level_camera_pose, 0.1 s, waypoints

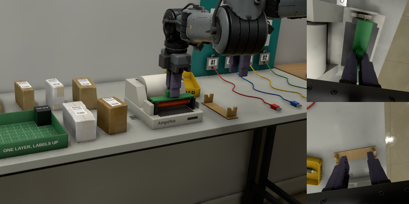R 289 374 1304, 1 100 0, 46 -1 -89, 38. L 81 418 1196, 0 100 0, 46 0 -89, 11. Base. Camera 510, 2 35 93, 100 -6 0
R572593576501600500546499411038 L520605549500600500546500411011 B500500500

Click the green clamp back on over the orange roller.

R572593576500600501547501411038 L520604549500600500546500411000 B499500500
